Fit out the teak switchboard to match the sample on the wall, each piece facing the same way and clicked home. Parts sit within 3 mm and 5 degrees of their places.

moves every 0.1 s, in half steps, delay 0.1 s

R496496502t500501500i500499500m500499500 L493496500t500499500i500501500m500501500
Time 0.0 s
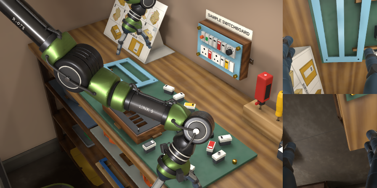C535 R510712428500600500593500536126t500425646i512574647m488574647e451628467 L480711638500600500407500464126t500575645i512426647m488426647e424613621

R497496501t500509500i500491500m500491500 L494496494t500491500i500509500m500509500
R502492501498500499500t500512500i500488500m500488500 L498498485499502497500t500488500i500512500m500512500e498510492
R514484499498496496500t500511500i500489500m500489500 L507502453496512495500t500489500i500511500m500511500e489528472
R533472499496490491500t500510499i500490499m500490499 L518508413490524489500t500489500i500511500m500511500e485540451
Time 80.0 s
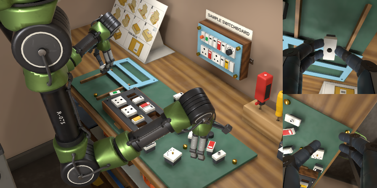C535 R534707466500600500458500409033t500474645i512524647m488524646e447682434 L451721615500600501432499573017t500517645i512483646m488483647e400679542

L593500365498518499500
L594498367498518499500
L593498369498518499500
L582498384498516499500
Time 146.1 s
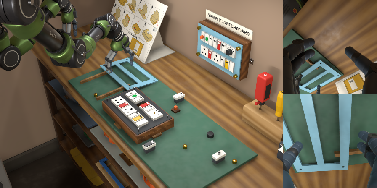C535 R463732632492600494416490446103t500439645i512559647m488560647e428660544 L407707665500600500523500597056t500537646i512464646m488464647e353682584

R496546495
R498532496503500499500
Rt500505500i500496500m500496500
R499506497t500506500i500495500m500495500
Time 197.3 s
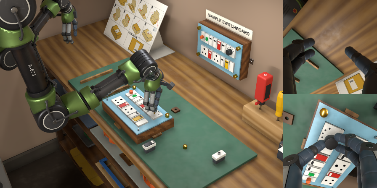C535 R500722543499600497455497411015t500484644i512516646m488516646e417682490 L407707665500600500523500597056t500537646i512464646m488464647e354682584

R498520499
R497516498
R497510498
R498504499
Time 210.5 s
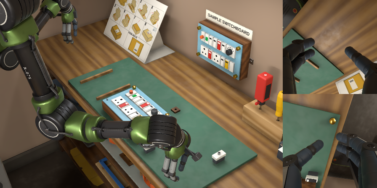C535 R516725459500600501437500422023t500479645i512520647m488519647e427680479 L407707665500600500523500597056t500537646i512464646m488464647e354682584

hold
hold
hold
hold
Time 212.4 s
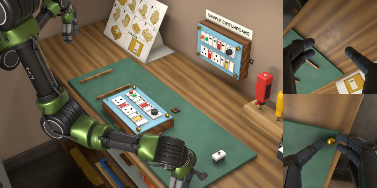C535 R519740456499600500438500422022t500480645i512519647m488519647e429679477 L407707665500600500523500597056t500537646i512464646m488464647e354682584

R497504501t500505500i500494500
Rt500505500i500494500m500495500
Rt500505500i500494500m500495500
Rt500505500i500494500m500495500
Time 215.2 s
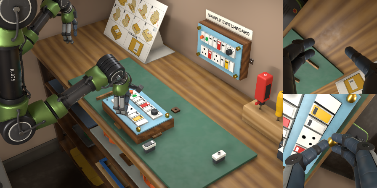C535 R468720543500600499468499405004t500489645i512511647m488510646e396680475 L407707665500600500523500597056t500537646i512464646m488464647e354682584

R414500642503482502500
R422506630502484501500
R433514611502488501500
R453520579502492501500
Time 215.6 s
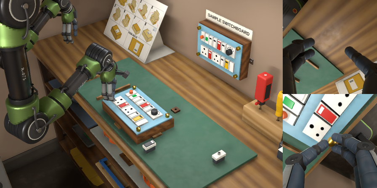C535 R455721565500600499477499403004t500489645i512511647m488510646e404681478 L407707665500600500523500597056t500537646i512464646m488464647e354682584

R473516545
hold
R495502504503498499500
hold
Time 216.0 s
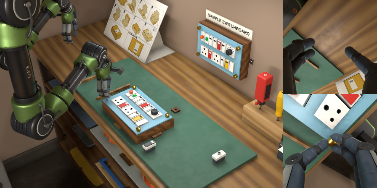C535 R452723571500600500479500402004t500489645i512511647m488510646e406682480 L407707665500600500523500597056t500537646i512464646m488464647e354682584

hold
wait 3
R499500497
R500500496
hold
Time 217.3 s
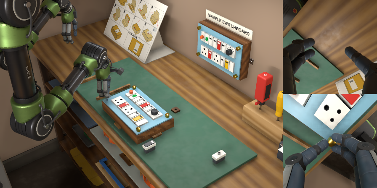C535 R452724570500600500479500402004t500489645i512511647m488510646e406682479 L407707665500600500523500597056t500537646i512464646m488464647e354682584

R499510502489500503500
R499516502
R498518499
R498514499
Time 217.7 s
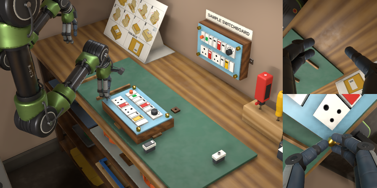C535 R452725571498600493479493402004t500489645i512511647m488509646e408682483 L407707665500600500523500597056t500537646i512464646m488464647e354682584

R499510497
hold
hold
hold
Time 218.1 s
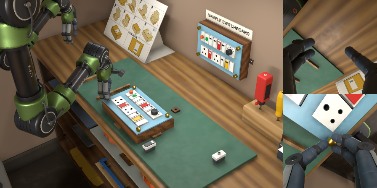C535 R452727571498600493479493402004t500489645i512511647m488509646e408682483 L407707665500600500523500597056t500537646i512464646m488464647e354682584

hold
R498500499t500505498i500495498m500496498
R498502499t500501500i500499500m500499500
Rt500499500i500502500m500502500
R499498497t500497500i500503500m500503500
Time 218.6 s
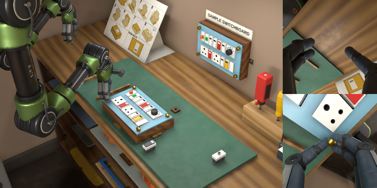C535 R452728571498600493479493402006t500488645i512513647m488510646e408682483 L407707665500600500523500597056t500537646i512464646m488464647e354682584

R499486497t500496500i500504500m500504500
R498474496t500493500i500506500m500507500
R497472486503500499500m500507500
R494478475508500498500
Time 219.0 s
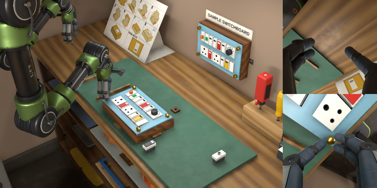C535 R452725571498600493479493402019t500482645i512518647m488517646e408682483 L407707665500600500523500597056t500537646i512464646m488464647e354682584

R493488465511500497500t500498500
R492496463511500497500
R493506473508500498500
R496516484
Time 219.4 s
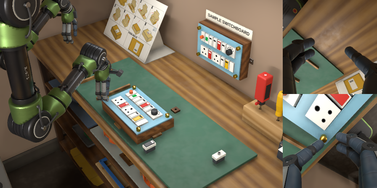C535 R451723566500600498479498402022t500480645i512520647m488519646e405681477 L407707665500600500523500597056t500537646i512464646m488464647e354682584

R499524495
R499522497
R499522497
Rt500497502
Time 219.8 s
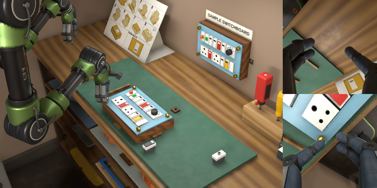C535 R451725566500600501480501402020t500482644i512520647m488519646e403681475 L406707665500600500523500597056t500537646i512464646m488464647e354682584

hold
Rt500495503
Rt500494503
hold
R500508493t500493504
R500492493t500492504
R509470485496504502500t500482503i500509499m500509500
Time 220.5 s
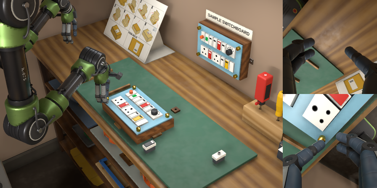C535 R451725566500600502480502402020t500482644i512520647m488519646e403681474 L406707665500600500523500597056t500537646i512464646m488464647e354682584

R526446469497506501500t500472501i500517499m500517500
R552420445500512500500t500479499i500517500m500517501
R575404414498516499500t500493498m500512500
R594412393498522499500t500502499
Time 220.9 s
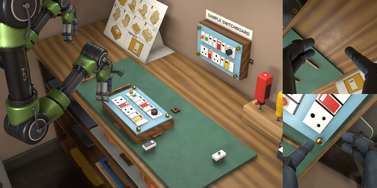C535 R455718561500600500477500403057t500458647i512533647m488532647e402681475 L407707665500600500523500597056t500537646i512464646m488464647e354682584

R604440381498524499500
R609470377498524499500
R611488378498524499500t500501500
R613496379498524499500
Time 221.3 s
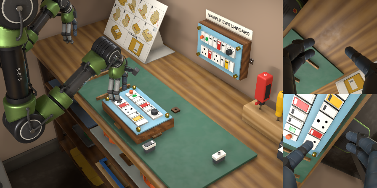C535 R473707541500600501463501407061t500460646i512538647m488538646e400681480 L407707665500600500523500597056t500537646i512464646m488464647e354682584

R611500378498524499500
R612500376498524499500
R610500375498524499500t500501500
R612500376498524499500
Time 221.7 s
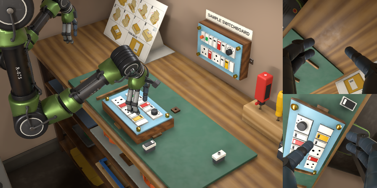C535 R492706522500600501451501413060t500460646i512538647m488538646e407682485 L407707665500600500523500597056t500537646i512464646m488464647e354682584

R612500376497524501500
R609500381498524499500
R603498387498524499500
R581498409498520499500
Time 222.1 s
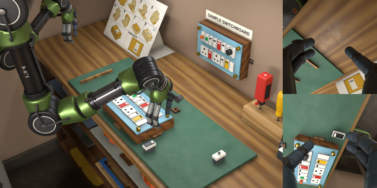C535 R510707502499600501439500420060t500461646i512538647m488538646e420681486 L407707665500600500523500597056t500537646i512464646m488464647e354682584

R553498439
R527500467
hold
hold
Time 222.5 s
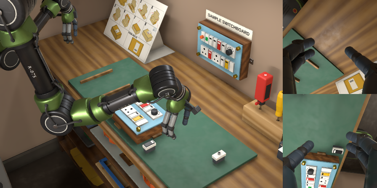C535 R519707492499600501434500425060t500461646i512538647m488538646e426681485 L407707665500600500523500597056t500537646i512464646m488464647e354682584

hold
hold
hold
hold
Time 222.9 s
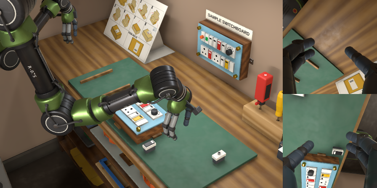C535 R519707492500600500434500425060t500461646i512538647m488538646e427680485 L407707665500600500523500597056t500537646i512464646m488464647e354682584

hold
hold
hold
hold
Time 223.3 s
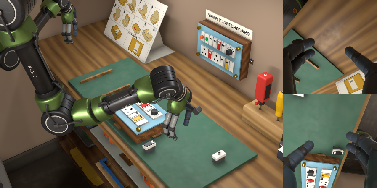C535 R519707492500600500434500425060t500461646i512538647m488538646e427680485 L407707665500600500523500597056t500537646i512464646m488464647e354682584

hold
hold
hold
hold
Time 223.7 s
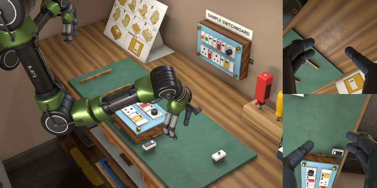C535 R519707492500600500434500425060t500461646i512538647m488538646e427680485 L407707665500600500523500597056t500537646i512464646m488464647e354682584

done
